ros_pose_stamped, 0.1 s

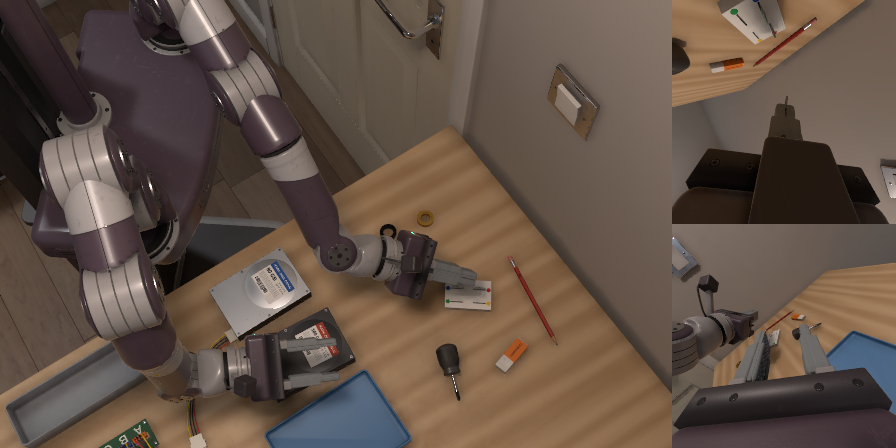R 363 -347 977, 96 23 -15, 16 -92 -35, 40. L 565 -189 947, 92 0 -40, 22 84 50, 0. Camera 472 -680 2256, -9 40 -91, 99 9 -5
right_pose: {position: {x: 0.3626, y: -0.3466, z: 0.9774}, orientation: {x: -0.757, y: 0.049, z: -0.624, w: 0.190}}
right_gripper: {position: 0.0400}
left_pose: {position: {x: 0.5645, y: -0.1886, z: 0.9474}, orientation: {x: 0.237, y: 0.803, z: 0.157, w: 0.524}}
left_gripper: {position: 0.0003}

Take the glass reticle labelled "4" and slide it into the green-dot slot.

right_pose: {position: {x: 0.3802, y: -0.3318, z: 0.9825}, orientation: {x: -0.792, y: 0.020, z: -0.565, w: 0.229}}
left_pose: {position: {x: 0.5454, y: -0.1890, z: 0.9709}, orientation: {x: 0.381, y: 0.713, z: 0.248, w: 0.534}}
